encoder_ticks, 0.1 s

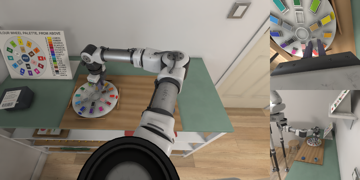R joints 36 91 -99 101 89 -81 0, 732 130 82, 0 0 -100, 91 -41 0, 18. Torso joints 681. Base. Head -7 53. Camera 244 -9 664, 60 -7 -80, -12 -99 0
2453,3078,926,3201,3057,1124,2048,18,681,0,0,2048,1969,2652

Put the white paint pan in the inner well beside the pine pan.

2373,3053,927,3157,3040,1126,2167,0,691,0,0,2048,1970,2652
